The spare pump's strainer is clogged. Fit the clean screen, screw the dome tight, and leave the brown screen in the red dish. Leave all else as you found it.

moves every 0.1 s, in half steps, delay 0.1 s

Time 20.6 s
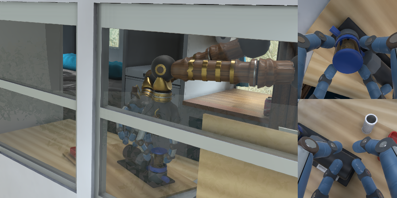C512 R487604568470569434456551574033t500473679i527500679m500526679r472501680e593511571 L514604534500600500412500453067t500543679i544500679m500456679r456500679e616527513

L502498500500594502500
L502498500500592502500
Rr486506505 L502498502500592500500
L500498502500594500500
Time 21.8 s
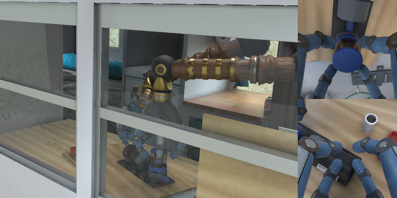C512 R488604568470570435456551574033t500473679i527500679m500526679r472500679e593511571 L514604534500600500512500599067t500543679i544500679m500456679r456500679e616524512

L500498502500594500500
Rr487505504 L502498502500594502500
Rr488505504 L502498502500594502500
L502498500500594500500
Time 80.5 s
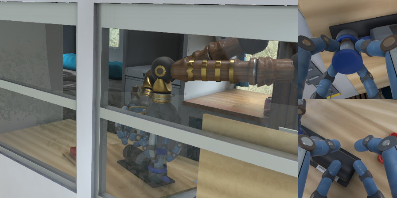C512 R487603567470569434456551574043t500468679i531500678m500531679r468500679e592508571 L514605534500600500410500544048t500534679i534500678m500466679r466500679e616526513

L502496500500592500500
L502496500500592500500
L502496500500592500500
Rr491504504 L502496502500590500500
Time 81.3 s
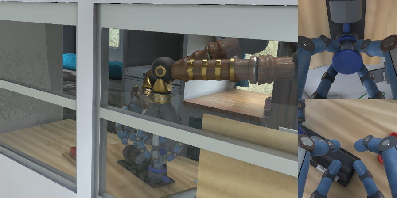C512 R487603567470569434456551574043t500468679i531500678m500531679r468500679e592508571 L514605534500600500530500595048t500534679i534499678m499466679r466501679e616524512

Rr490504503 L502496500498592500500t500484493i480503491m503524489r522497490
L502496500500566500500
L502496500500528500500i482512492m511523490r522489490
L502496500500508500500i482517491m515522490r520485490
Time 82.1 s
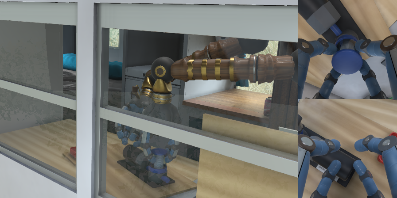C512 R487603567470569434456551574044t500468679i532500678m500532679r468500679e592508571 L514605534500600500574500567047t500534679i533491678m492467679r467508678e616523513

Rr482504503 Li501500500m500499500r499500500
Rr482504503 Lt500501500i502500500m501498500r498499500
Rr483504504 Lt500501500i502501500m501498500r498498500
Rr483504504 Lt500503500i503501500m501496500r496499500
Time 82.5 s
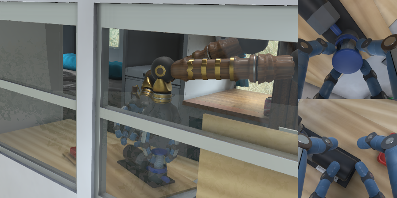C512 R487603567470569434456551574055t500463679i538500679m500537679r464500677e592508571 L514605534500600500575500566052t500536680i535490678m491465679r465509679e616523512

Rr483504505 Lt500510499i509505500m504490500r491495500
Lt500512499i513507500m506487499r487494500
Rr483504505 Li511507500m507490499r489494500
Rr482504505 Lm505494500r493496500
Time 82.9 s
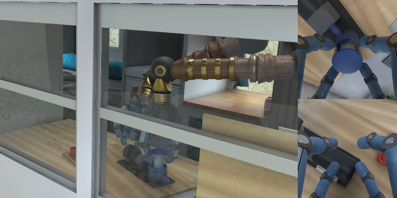C512 R487603567470569434456551574055t500463679i538500679m500537679r463500677e592508571 L514605534500600500576500565072t500546679i544496678m496455679r456504679e616523513

Li502503500
hold
R506490501r482504506 L502478502r500499500e497502503
R505468503 L502450502
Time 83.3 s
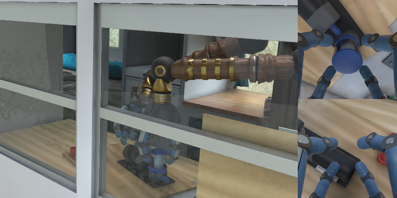C512 R487603567470569434456551574055t500463679i538500679m500537679r462500678e592508571 L514604534500600500576500565078t500549679i548500678m499451679r451501679e616523513

R510446510e503466503 L507428504499498506500
R512428521r503499499e503452505 L515420505497494514500
R518424532r513497497 L525434505495488523500
R522432541r515497496 L529462508496486530500
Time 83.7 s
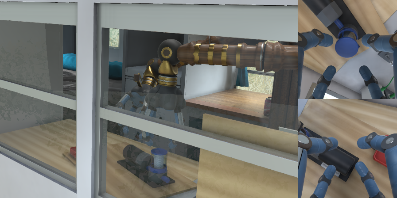C512 R489591570470569434456551574055t500463679i538500679m500537679r449503683e594500572 L516589535493600498573507568078t500549679i548500678m499451679r451500679e620516508

R520446539r510498497 L531476509495484532500
R514460532 L529480510495484532500
R508476520 L529480510498486530500
L530480511498486530500
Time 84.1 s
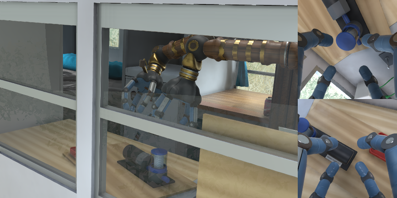C512 R493580578470569435456551574055t500463679i538500679m500537679r461500679e596492573 L521584536469595491560527575078t500549679i548500678m499451679r451500679e634513497

L527482510496486528500
R500498502 L520486510497490522500
L513490507498494512500
L505496505499498504500
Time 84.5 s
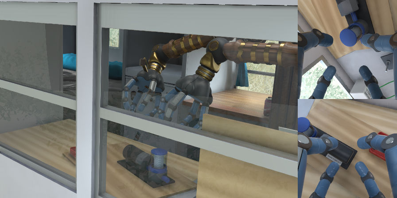C512 R493579578470569435456551574055t500463679i538500679m500537679r462500679e596492573 L526580538453587486547538579078t500549679i548500678m499451679r451500679e645514490

hold
hold
hold
hold
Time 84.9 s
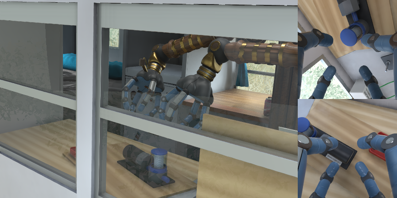C512 R493579578470569434456551574055t500463679i538500679m500537679r462500679e595492573 L526580538452587485546539580078t500549679i548500678m499451679r451500679e645514490

hold
hold
hold
hold
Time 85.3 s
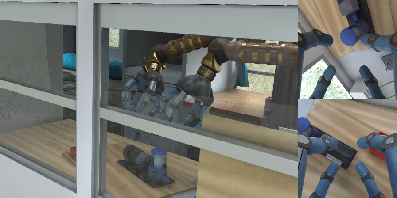C512 R493579578470569434456551574055t500463679i538500679m500537679r462500679e596492573 L526580538452587485546539580078t500549679i548500678m499451679r451500679e645514490

hold
hold
hold
hold
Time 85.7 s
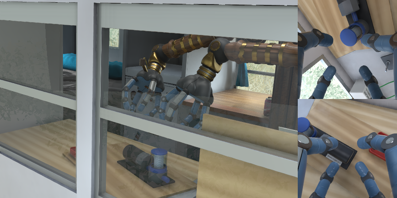C512 R493579578470569434456551574055t500463679i538500679m500537679r462500679e596492573 L526580538452587485547539580078t500549679i548500678m499451679r451500679e645514490

done
